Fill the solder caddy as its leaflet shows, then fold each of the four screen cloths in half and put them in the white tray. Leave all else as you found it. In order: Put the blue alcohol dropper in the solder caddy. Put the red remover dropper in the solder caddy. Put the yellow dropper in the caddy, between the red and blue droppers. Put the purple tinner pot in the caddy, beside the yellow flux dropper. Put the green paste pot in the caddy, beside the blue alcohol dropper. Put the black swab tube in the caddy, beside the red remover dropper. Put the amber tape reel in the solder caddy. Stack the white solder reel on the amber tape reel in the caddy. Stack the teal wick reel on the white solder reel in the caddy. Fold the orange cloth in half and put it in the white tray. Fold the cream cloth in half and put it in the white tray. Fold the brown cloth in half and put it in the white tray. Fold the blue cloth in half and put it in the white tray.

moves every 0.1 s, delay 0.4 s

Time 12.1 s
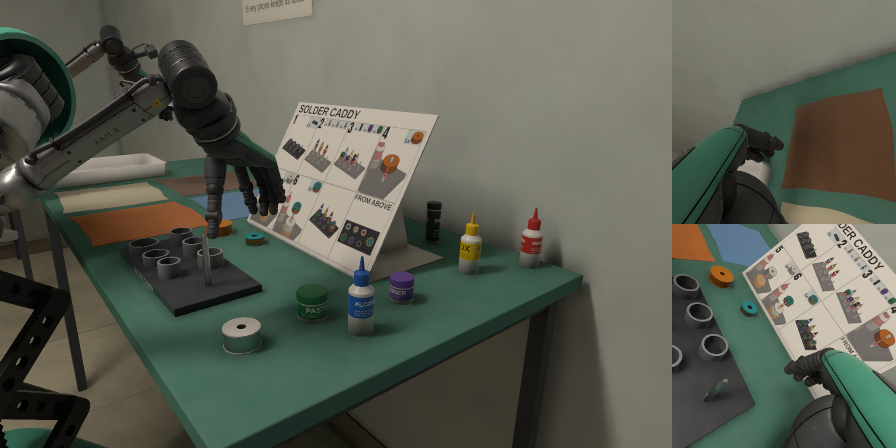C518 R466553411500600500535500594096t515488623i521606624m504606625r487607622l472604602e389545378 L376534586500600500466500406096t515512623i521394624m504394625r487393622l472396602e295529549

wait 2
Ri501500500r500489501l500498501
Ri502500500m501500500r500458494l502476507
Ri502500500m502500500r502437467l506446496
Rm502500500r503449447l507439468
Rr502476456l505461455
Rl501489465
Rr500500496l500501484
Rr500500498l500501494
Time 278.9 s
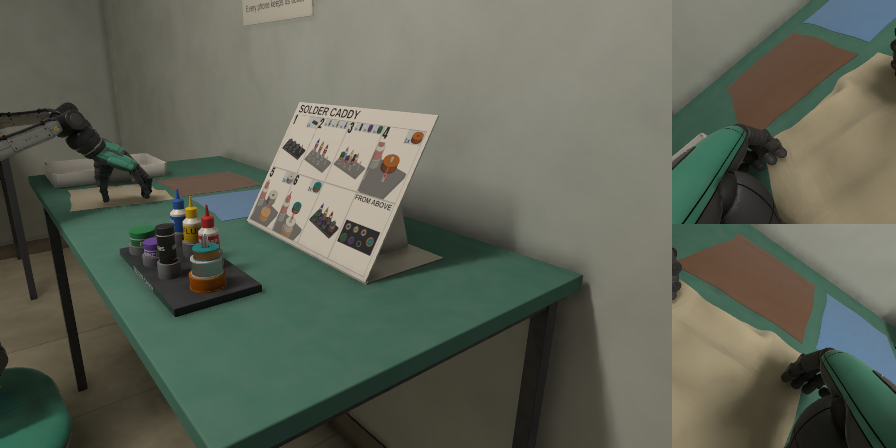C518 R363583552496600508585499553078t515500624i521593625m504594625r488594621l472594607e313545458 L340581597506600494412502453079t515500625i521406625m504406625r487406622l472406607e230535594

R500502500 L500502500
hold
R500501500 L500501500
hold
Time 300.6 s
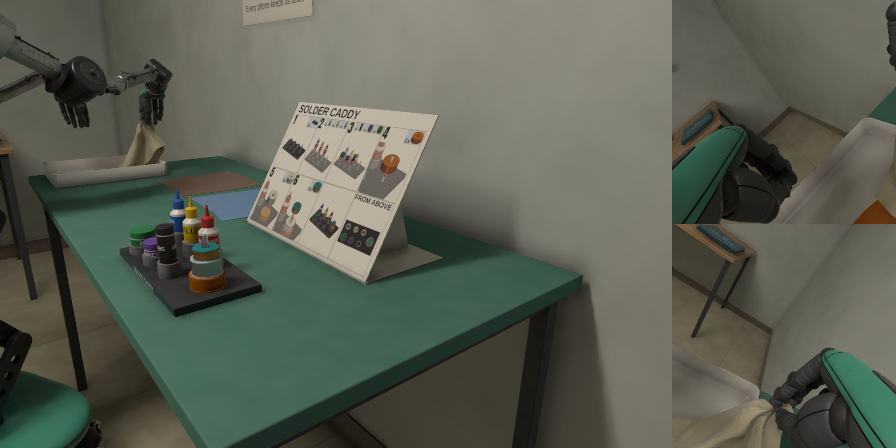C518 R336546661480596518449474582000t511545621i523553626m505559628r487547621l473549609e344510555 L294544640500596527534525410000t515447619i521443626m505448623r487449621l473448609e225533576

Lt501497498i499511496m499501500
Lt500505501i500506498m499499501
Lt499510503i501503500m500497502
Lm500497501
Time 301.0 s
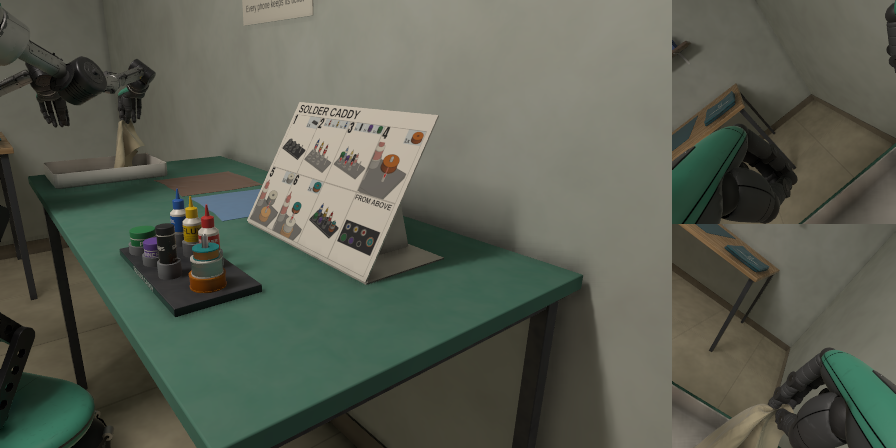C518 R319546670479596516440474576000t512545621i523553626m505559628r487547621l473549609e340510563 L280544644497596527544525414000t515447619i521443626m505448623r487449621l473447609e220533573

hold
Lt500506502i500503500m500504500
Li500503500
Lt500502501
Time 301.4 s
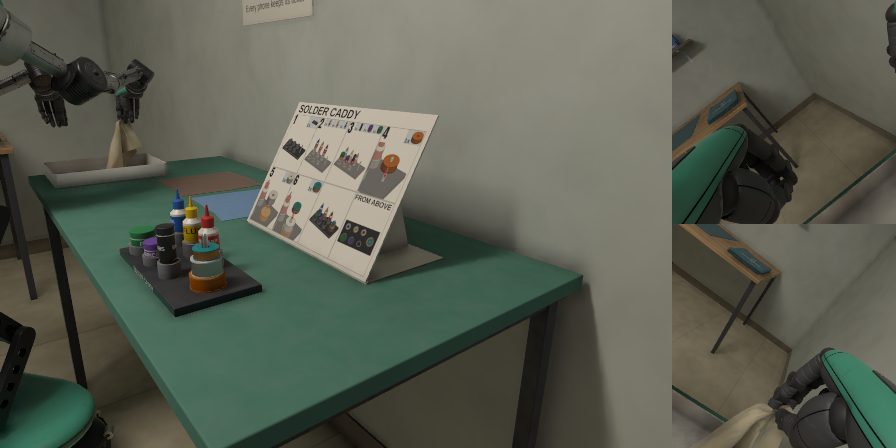C518 R319546670478596516440474576000t512545621i523553626m505559628r487547621l473549609e340510563 L280544644497596527545525414000t515452620i522444626m504447624r487449621l473447609e220533573

Lt500500501
Li500501500
Lt501498500
Lt501497500i499502499
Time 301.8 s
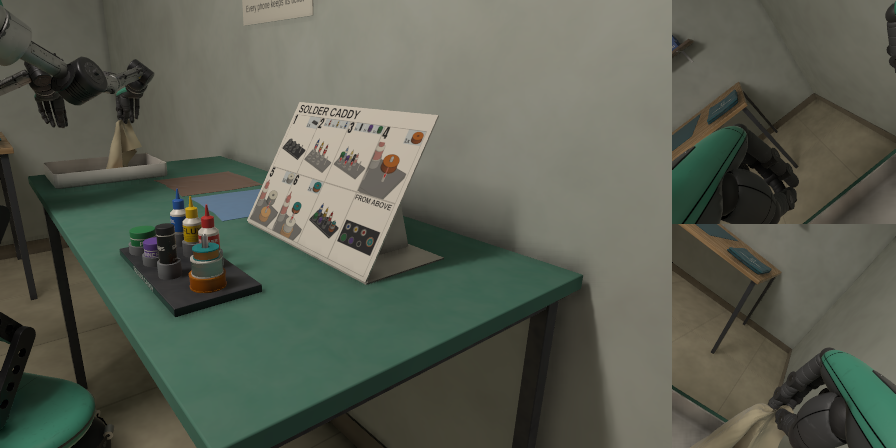C518 R319546670478596516440474576000t512545621i523553626m505559628r487547621l473549609e340510563 L280544644497596527544525414000t514460623i522447626m504449625r487449621l473447609e220533574

Lt501494498i499506498m500502499
Lt503482493i498512495m500506498
R500497500 L500497500t502490496i499506497m500503498e502500497
R500491500e497493500 L500491500t501498499i500501500m501500500e507497490
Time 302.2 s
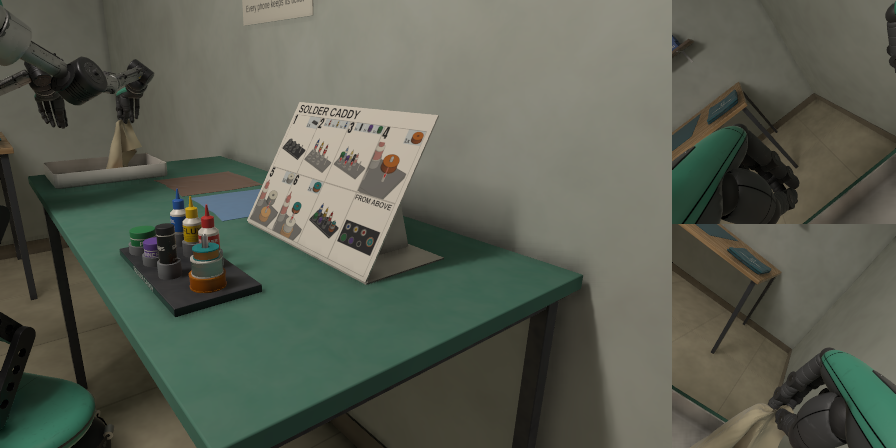C518 R319546670478596516440474576000t512545621i523553626m505559628r487547621l473549609e340510563 L280544644497596527544525414000t515460624i521449626m504449625r487449621l473447609e220533574

R500483500e494484500 L500484499t502499499i501500500m501499500e510491485
R500477499e494477500 L500477499i501499500e512485483
R500472499e495475500 L499473499e512482484
R500475499e495476500 L500476500t501497499e509481487
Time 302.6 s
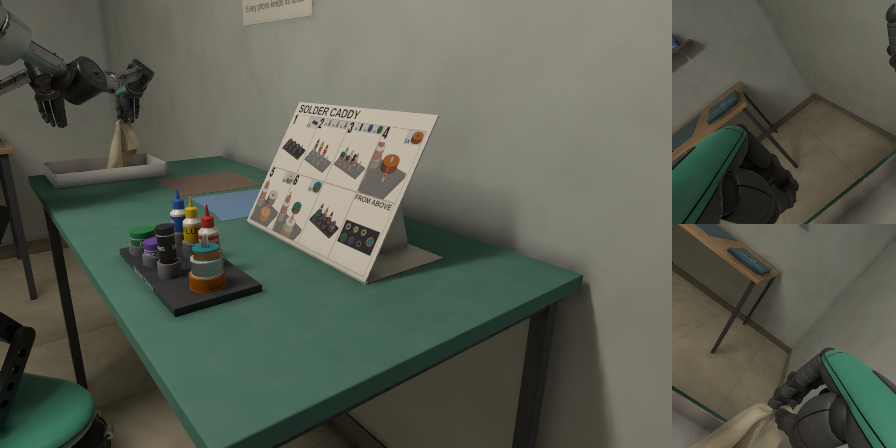C518 R319545670478596516440474576000t512545621i523553626m505559628r487547621l473549609e340510563 L280543644497596527544525414000t513459624i520452625m504451624r487449621l473447609e220533573

R500479500e496476500 L500479500e507481489
R500482501e496477500 L500481500t501497499e506481490
R500482501e496478500 L500483500e506482490
R500483500e497479500 L500483500e506482491
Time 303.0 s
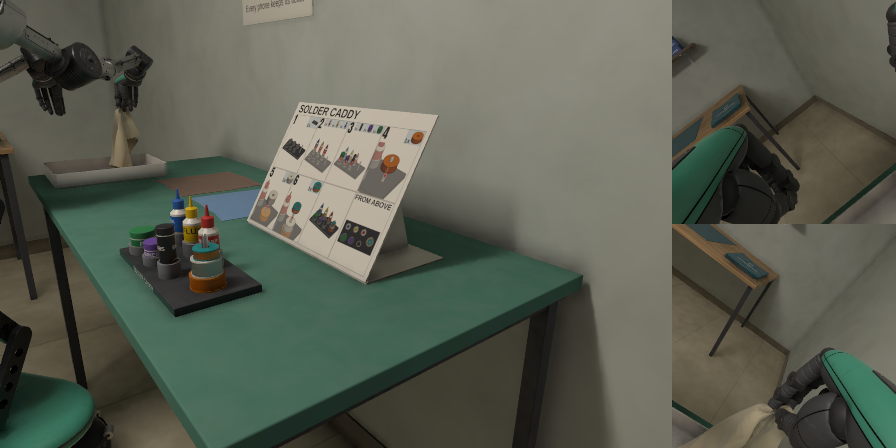C518 R319534670478596516440474576000t512545621i523553626m505559628r487547621l473549609e338499564 L280532644497596527544525414000t514461623i521452625m505450625r487449621l473447609e226525566

R500481499e497480500 L500481500e506482491
R500481499e497480500 L500481500e507482490
R500483500e497480500 L500483500e508482488
R500489500e496481500 L500489500e508484486
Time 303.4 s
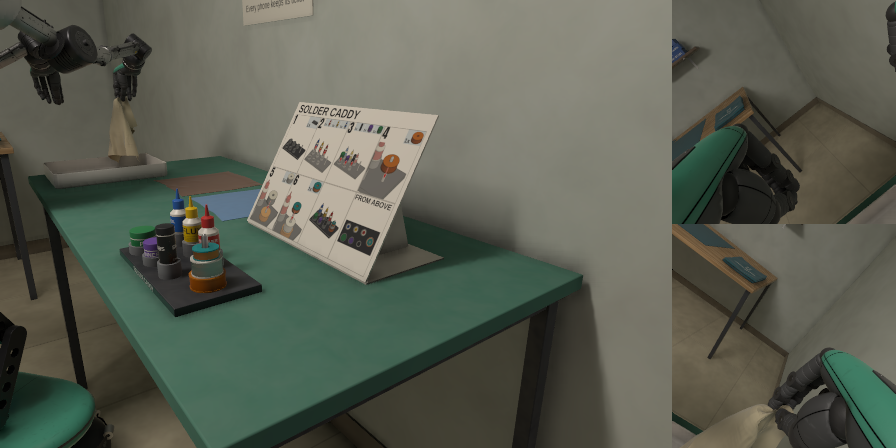C518 R319526670478596516440474576000t512545621i523553626m505559628r487547621l473549609e336489564 L280524644497596527544525414000t514461623i521452625m505450625r487449621l473447609e229517562

R500495500e496490500 L500495500e507491488
Lt501498499i501498500e504498493
hold
hold
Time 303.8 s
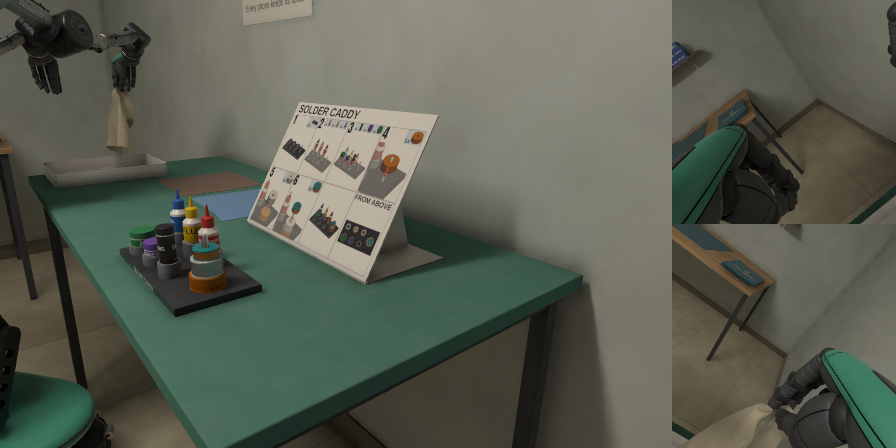C518 R319519670478596516440474576000t512545621i523553626m505559628r487547621l473549609e335481564 L280517644497596527544525414000t514461623i521452625m505450625r487449621l473447609e232510557

hold
hold
hold
hold
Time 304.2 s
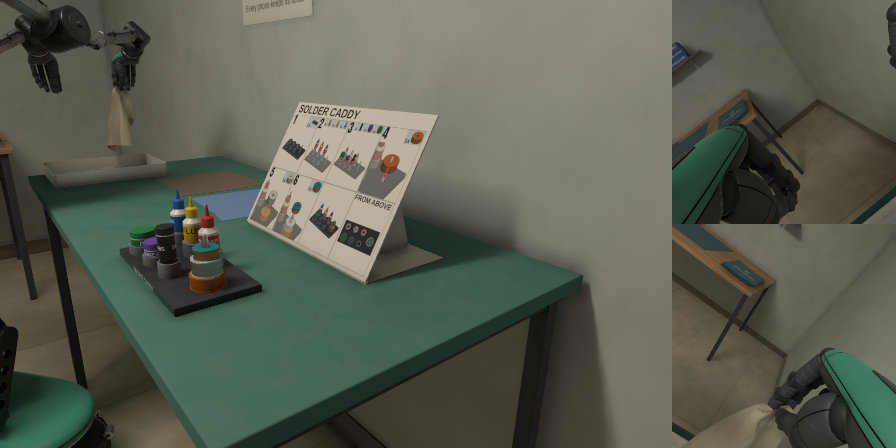C518 R319519670478596516440474576000t511545621i523553626m505559628r487547621l473549609e334480564 L280517644497596527544525414000t514461623i522452625m505450625r487449621l473447609e234509555

hold
hold
hold
hold
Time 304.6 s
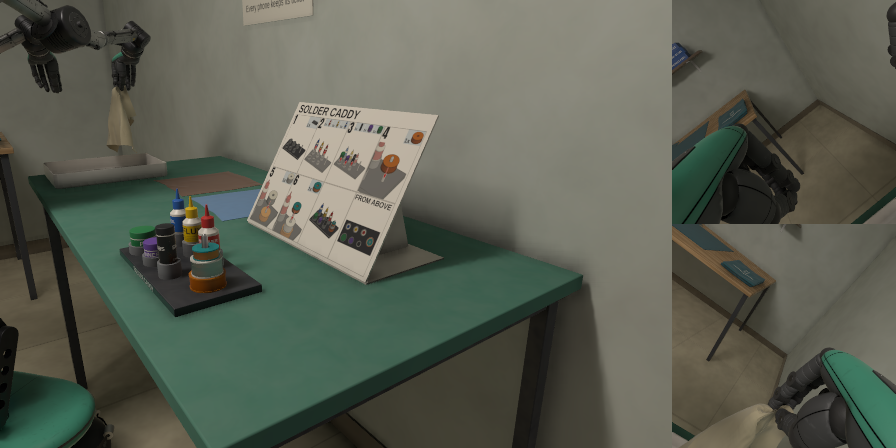C518 R319519670478596516440474576000t511545621i523553626m505559628r487547621l473549609e334480564 L280517644497596527544525414000t514461623i522452625m505450625r487449621l473447609e234509555

hold
Lt501497499
Li500498500
hold
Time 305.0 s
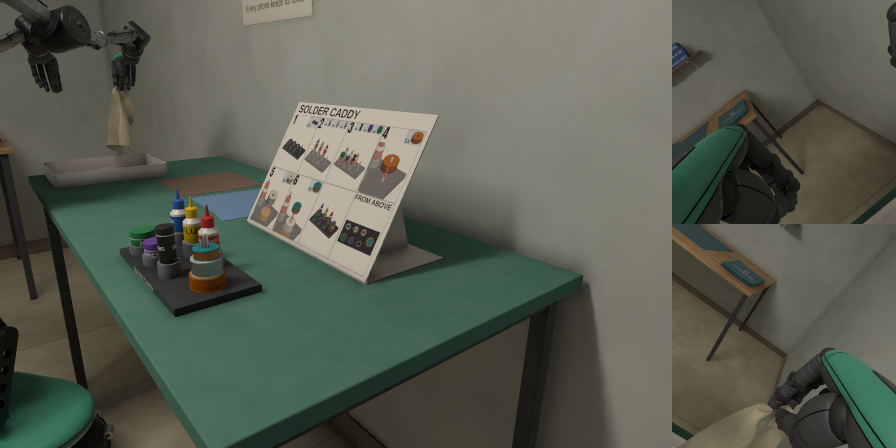C518 R319519670478596516440474576000t511545621i523553626m505559628r487547621l473549609e334480564 L280517644497596527544525414000t514461623i522452625m505450625r487449621l473447609e234509555

hold
hold
hold
hold
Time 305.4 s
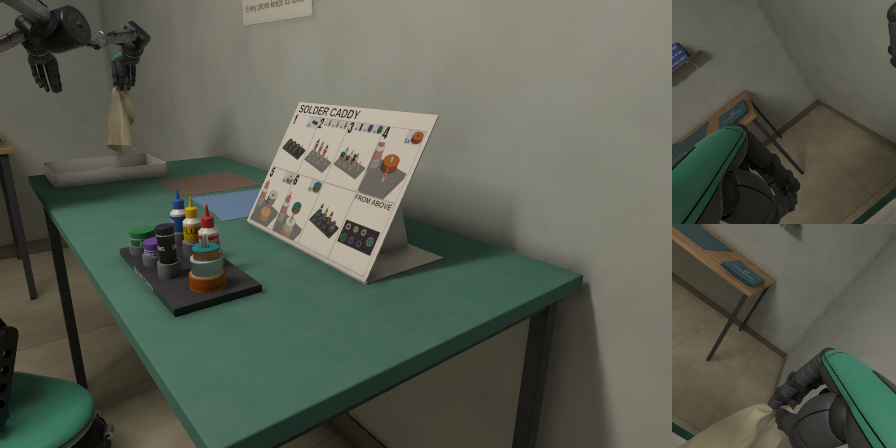C518 R319519670478596516440474576000t511545621i523553626m505559628r487547621l473549609e334480564 L280517644497596527544525414000t514461623i522452625m505450625r487449621l473447609e234509555

hold
hold
R500499499 L500500499500500499500t501498500i500497501r500499500
R499498499 L500501499501500498500t500508502i502487503m499491502r500489502l498490502e494501503
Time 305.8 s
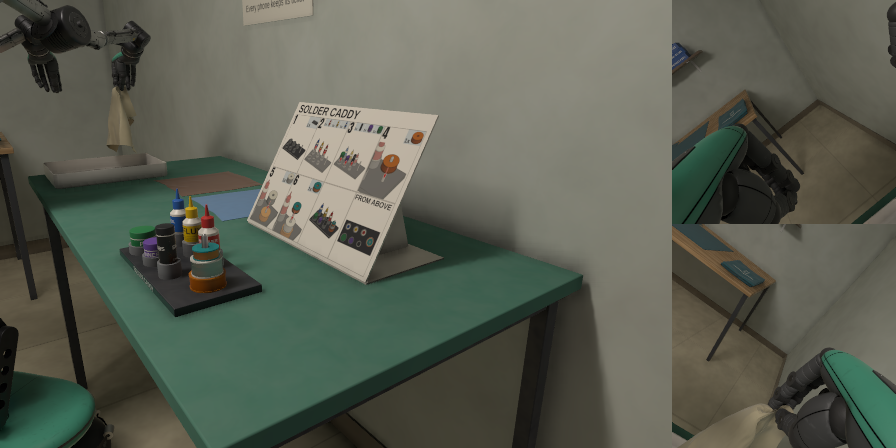C518 R319519670478596516440474576000t511545621i523553626m505559628r487547621l473549609e334480564 L280517644497596527544525414000t514461623i521452625m505450625r487449621l473447609e234509555

R499497497 L500502498501500497500t500525502i503468504m499472503r499475502l497475502e490502504
R499496496 L500504498502500495500t500535501i501461501m500463501r500465500l499467500e489503502
R498496495 L501506497502500493500i500469498m500473499r501474499l502478499e486505500
R498495494 L501507496503500492500t501515499i498484497m500485498l502488498e483505501
R498494493 L501508496503500491500i498494498r501494499l502493498e480506501
R498493492 L501508496503500490500i499498499e479505500
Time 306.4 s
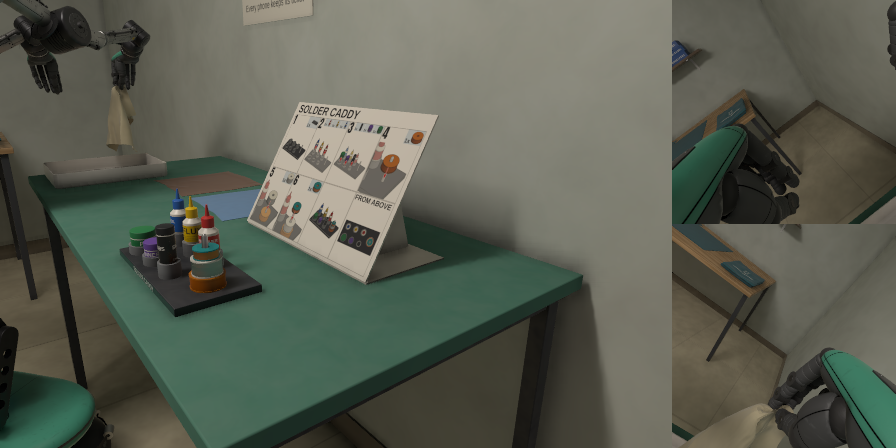C518 R319518669478596516440474576000t511545621i523553626m505559628r487547621l473549609e335482563 L280518643501596528545525414027t514475625i523434629m504433627r486432623l470430612e230510556

R498493493 L501509496503500490500e479505500
R498493493e507505494 L501509496503500490500t500499500e478503500
R497493493e509505493 L501510495503500490500e478503500
R498493493e508504493 L501509496503500490500i500501500e478502501
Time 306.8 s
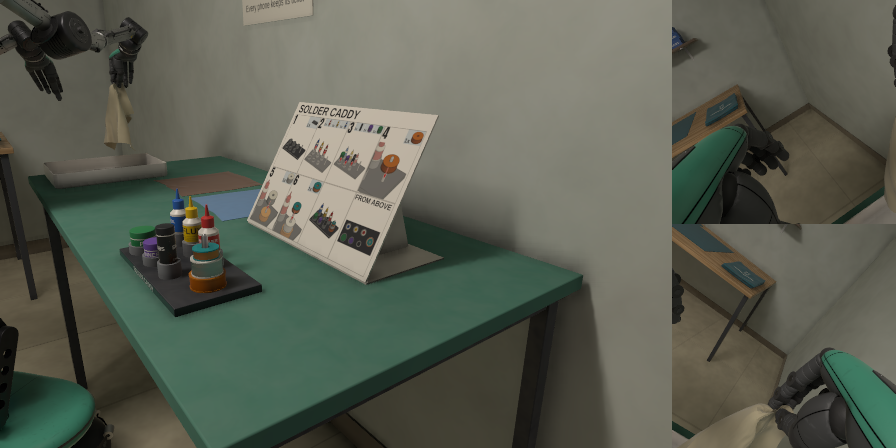C518 R319516667478596516440474576000t511545621i523553626m505559628r487547621l473549609e335484561 L281520642510594532548523415070t515496625i522411626m504412626r488412622l472412610e224512557

R498494492e508504494 L501509496503500490500e479501500
R498493493e508503494 L501509496503501490500e482502495
R498493493 L501510496503501490500e486504490
R497494493500500500500 L501510496503500489500
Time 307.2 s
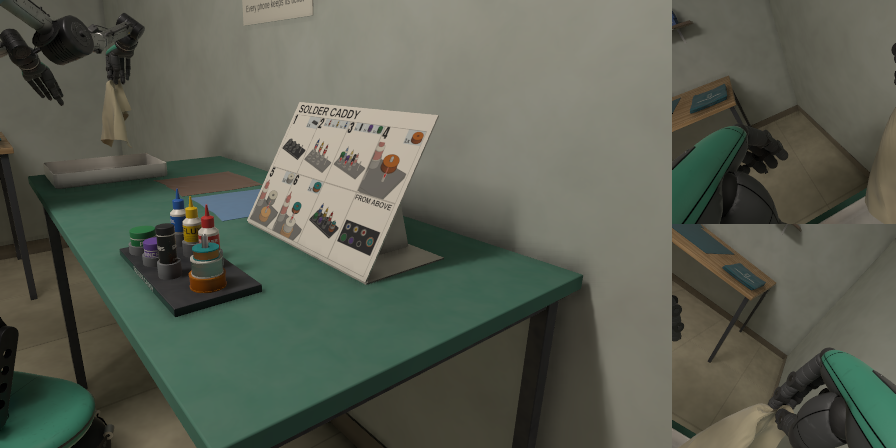C518 R318513664479596516440474576000t511545621i523553626m505559628r487547621l473549609e339487558 L282525641526589537552519417071t515496624i521410626m504411626r488410622l473408608e213514557

R498494493 L501509496504499490500
R498493493 L501509496504500490500
R498493493 L501510496504500490500
R498493493 L501510496503500490500
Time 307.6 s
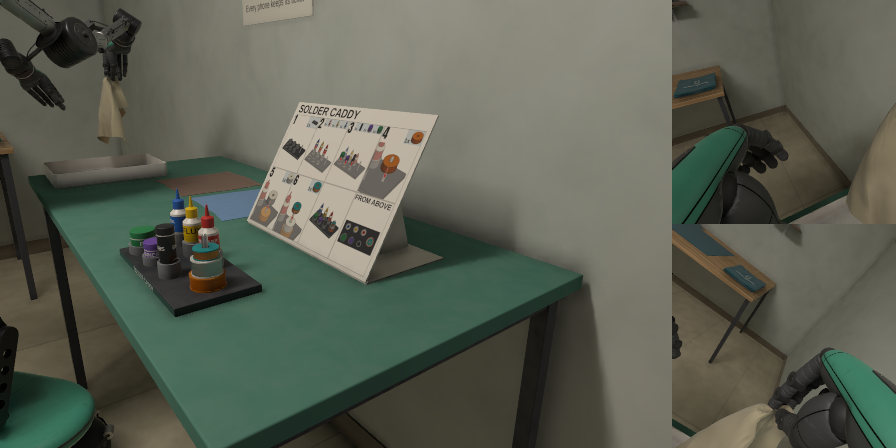C518 R317510661479596516440474576000t511545621i523553626m505559628r487547621l473549609e341489556 L283529639539583540553515417070t515496624i521411626m504411626r488410622l473408608e207515554

R498494493 L501510496503500490500
R498493492 L501510496503500490500
R498493492 L501510496503500490500
R498493493 L502510496504500490500
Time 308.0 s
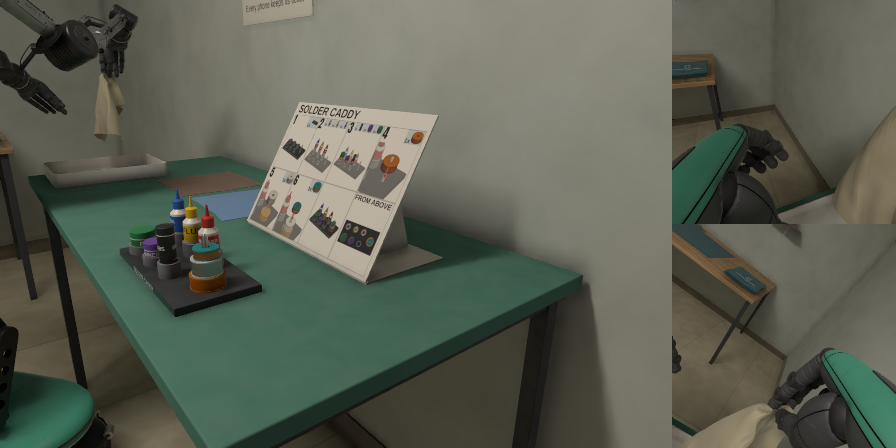C518 R316508658479596516440474576000t511545621i523553626m505559628r487547621l473549609e342490554 L284532638549575544556512418070t515496624i521411626m504411626r488410622l473408608e204516550

R498494493 L502510496504500490500
R498494493 L501510496503500490500
R498494493 L501510496503500490500e495501493
R498493494 L501509496503500491500
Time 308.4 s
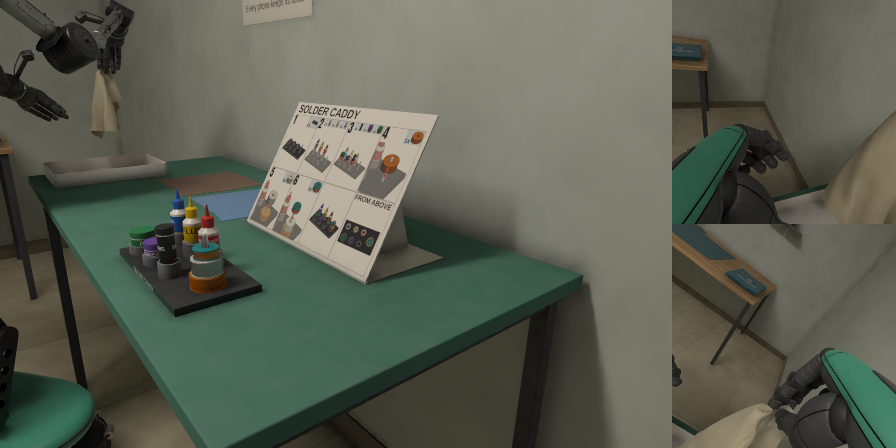C518 R315504655479596516440474576000t511545621i523553626m505559628r487547621l473549609e343492552 L285537636561563548557507418070t515496624i521411626m504411626r488410622l473408608e200518543

R499494495 L501507497503500493500
R499496496 L501505498502500494500
R499498497 L501504499501500496500
R500499498500501500500 L501502499501500498500
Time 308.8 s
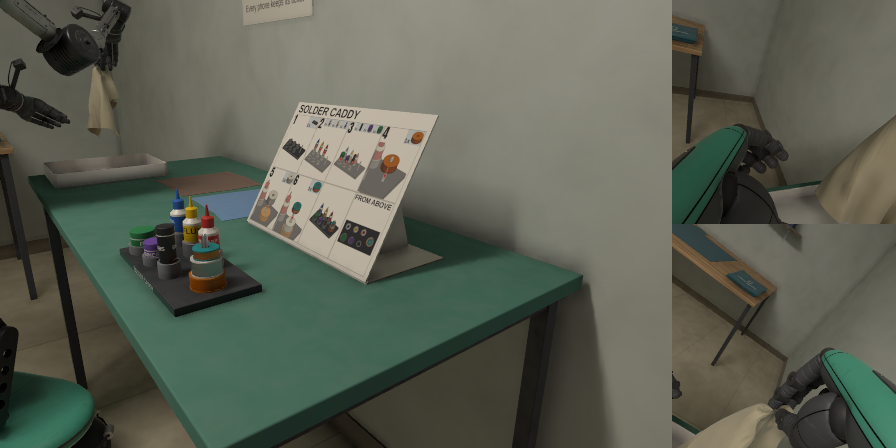C518 R314502652479596516440474576000t511545621i523553626m505559628r487547621l473549609e344492551 L286540635569553550558503418070t515496624i521411626m504411626r488410622l473408608e199518540

R500499499 L500500500501500499500
L500500500
hold
hold
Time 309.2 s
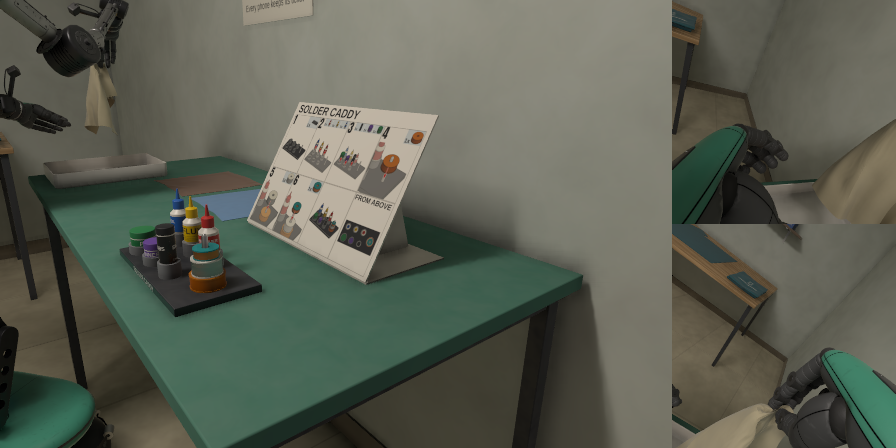C518 R314500651479596516440474576000t511545621i523553626m505559628r487547621l473549609e345493550 L287543634573545552558500418070t515496624i521411626m504411626r488410622l473408608e199519538

R500500500500499500500 L499499500t500497500i500502500m500503500r500503500l500504501
R499499499500497499500 L499499499499501501500t500492500i500508500m500505500r500508500l500507501
R499499498500495499500 L498499499499502502500t500495500i500509500r500505500
R498499497500494499500 L497498498499503503500t500496500i500504500m500505500r500505500l500505500
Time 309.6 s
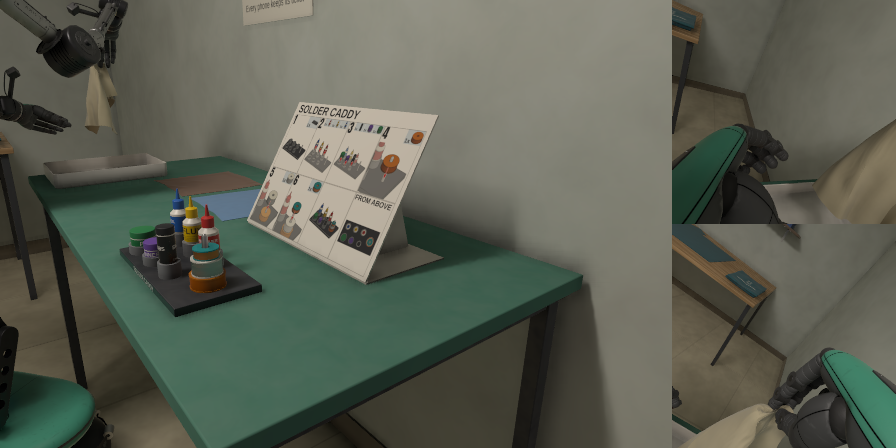C518 R314500650479596516441474577000t511545621i523553626m505559628r487547621l473549609e345493550 L287543634573544552558500418070t515496624i521411626m504411626r488410622l473408608e199519538

R498499496501492498500 L496498498498504504500t500496500i500503500m500505500r500504500l500503500
R497498494501490497500 L495498497498506505500
R497499494501488497500 L495498497498507505500i500503500m500501500
R497499494501488497500 L494497497498507505500t501488499i499507499m500504499
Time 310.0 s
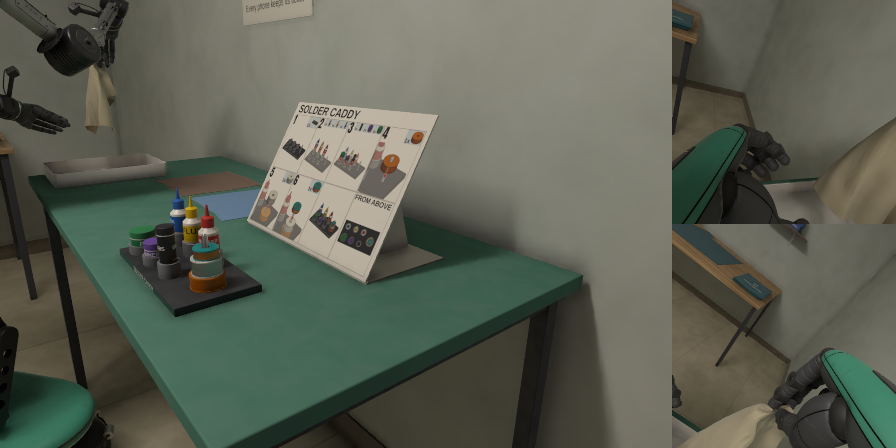C518 R313500650479597515436475573000t511545621i523553626m505559628r487547621l473549609e345492551 L286543634574546549555501417058t515490624i521419626m504416626r488416622l473416609e197518538

R497499494501488496500 L494497497497507505500t500498500i500501500m500501500
R497498493501487496500 L494497496497508504500t500501500i500498500
R497498493501487497500 L494497496498509504500m500499500
R496498494501487497500 L494498496498509503500
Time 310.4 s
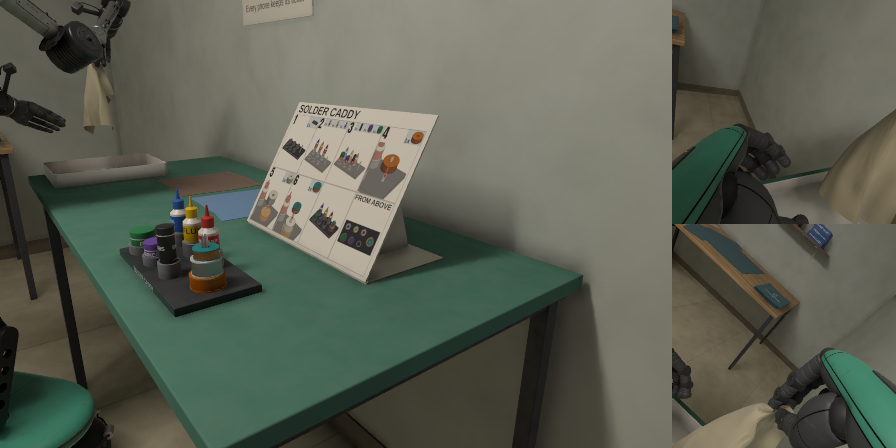C518 R312500647481597514424476561000t511545621i523553626m505559627r487547621l473549609e345490552 L284542632574553541548502412048t515485624i521422625m504420625r488420622l473418609e191516541

R496499494501488497500 L494498496498508503500
R496499493501488497500 L493498496499509502500
R497498493501488497500 L494497496499509502500
R497498494500487496500 L494498497498509501500
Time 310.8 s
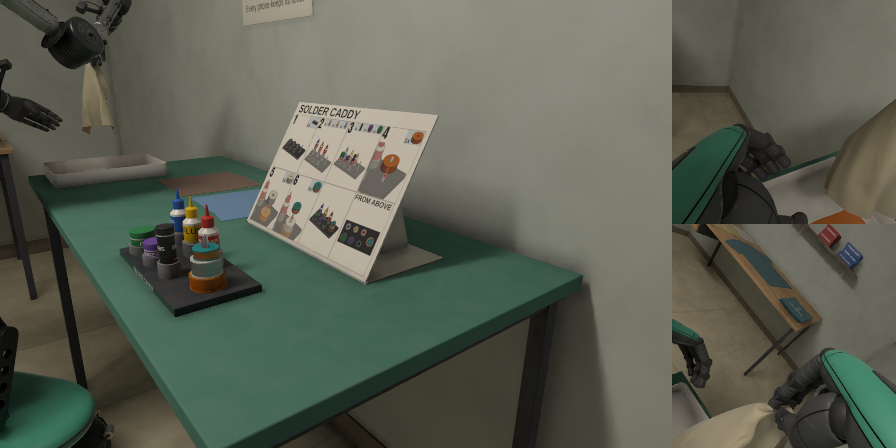C518 R311499645483598513414479547000t511545621i523553626m505559627r487547621l473549609e346488554 L282541630575558532538502407049t515485624i521421625m504421625r488420622l473418609e185514545

R497499494500487496500 L494498497499509500500
R497498494501488497500 L494498497499509499500
R496499493501488497500 L495498497499509498500
R496498493501487497500 L495498498499509496500
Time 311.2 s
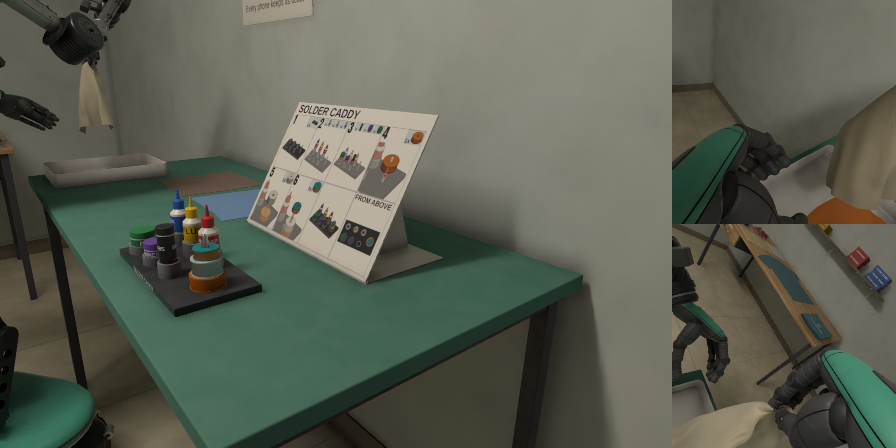C518 R309499642486598511406483530000t512545621i523553626m505559627r487547621l473549609e345486556 L279541628576561521526500403050t515485624i521421625m504421625r488420622l473418609e177510549

R497499493501487496500 L494499498500508495500
R497499493501488496500 L495499498500507495500
R496498493501488497500 L496500498500507494500
R496498494500487497500 L496499498500507494500
